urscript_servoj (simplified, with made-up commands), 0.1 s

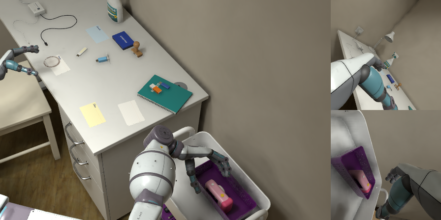R joints 109 48 -91 97 17 -91 41, 851 -396 136, 2 -78 -62, 100 -4 9, 100, tips 21 -2 153, 30 118 154, 6 118 154. L joints 11 9 37 134 37 -36 68, 559 479 170, 90 -40 -18, -42 -90 -8, 119, tips 21 13 152, 30 -130 154, 6 -130 154. Torso joints 368. Camera 211 -972 1521, 38 52 -77, 83 -56 3
right: servoj([1.9014, 0.8342, -1.5931, 1.6921, 0.2969, -1.5963, 0.7167])
right: rq_move(41)
right: set_thumb([0.021, -0.002, 0.153])
right: set_index([0.030, 0.118, 0.154])
right: set_middle([0.006, 0.118, 0.154])
left: servoj([0.1845, 0.1576, 0.6417, 2.3378, 0.6473, -0.6280, 1.1791])
left: rq_move(0)
left: set_thumb([0.021, 0.013, 0.152])
left: set_index([0.030, -0.130, 0.154])
left: set_middle([0.006, -0.130, 0.154])
set_torso([0.368])

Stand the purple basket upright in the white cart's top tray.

right: servoj([1.9105, 0.8656, -1.5778, 1.7609, 0.3090, -1.6467, 0.7061])
right: rq_move(40)
left: servoj([0.1863, 0.1574, 0.6412, 2.3371, 0.6451, -0.6300, 1.1795])
